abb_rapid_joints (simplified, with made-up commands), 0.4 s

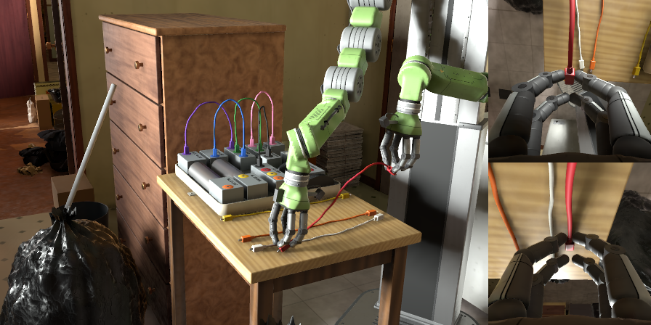R joints -6 27 17 35 18 -82 -31, 629 -164 30, 16 -8 -98, 46 89 0, 6, tips 18 -10 147, 18 12 147, -18 11 146, -18 -9 147. L joints -42 -55 80 78 37 -117 143, 315 1 170, 12 -6 -99, -47 -88 0, 10, tips 18 12 147, 18 -13 147, -18 -6 144, -18 6 144. Torso joints 816. Base. Camera 1697 431 636, -79 -53 -31, -56 83 0
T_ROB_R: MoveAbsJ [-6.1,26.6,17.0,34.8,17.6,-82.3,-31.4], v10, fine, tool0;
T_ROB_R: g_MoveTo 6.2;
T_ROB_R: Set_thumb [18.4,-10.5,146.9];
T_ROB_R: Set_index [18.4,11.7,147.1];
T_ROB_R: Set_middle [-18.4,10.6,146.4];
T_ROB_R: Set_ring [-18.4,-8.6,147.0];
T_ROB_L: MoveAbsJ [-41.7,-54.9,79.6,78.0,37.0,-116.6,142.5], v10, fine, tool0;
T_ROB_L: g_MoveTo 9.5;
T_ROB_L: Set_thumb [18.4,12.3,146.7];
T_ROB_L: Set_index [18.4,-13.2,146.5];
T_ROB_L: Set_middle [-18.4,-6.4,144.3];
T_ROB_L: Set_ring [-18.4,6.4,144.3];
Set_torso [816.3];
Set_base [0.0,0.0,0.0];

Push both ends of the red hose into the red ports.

T_ROB_R: g_MoveTo 5.7;
T_ROB_R: Set_thumb [18.4,-9.2,145.8];
T_ROB_R: Set_index [18.4,8.3,145.0];
T_ROB_R: Set_middle [-18.4,3.7,145.1];
T_ROB_R: Set_ring [-18.4,-1.7,145.1];
T_ROB_L: MoveAbsJ [-41.7,-55.0,79.6,78.0,37.0,-116.6,142.5], v10, fine, tool0;
T_ROB_L: g_MoveTo 0.0;
T_ROB_L: Set_thumb [18.4,5.6,144.3];
T_ROB_L: Set_index [18.4,-4.0,142.9];
T_ROB_L: Set_middle [-18.4,-3.6,143.1];
T_ROB_L: Set_ring [-18.4,2.5,142.7];
Set_base [0.0,0.1,0.0];
